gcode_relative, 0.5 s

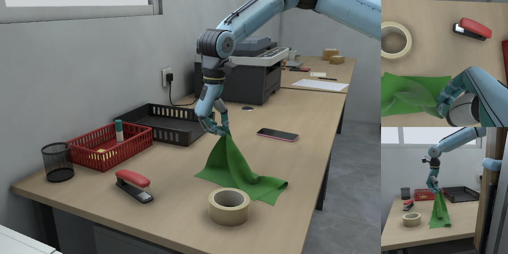R 744 193 156, -39 -38 -84, 60 58 -55, 0, tips 16 44 122, 21 56 125, 4 55 124, -13 52 122, -27 54 110. Camera 422 1000 483, 44 -83 -35, -89 -46 -2

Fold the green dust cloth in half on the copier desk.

G91 G1 X-1.0 Y0.6 Z-8.3 A0.0 B0.0 C0.0 S0.2
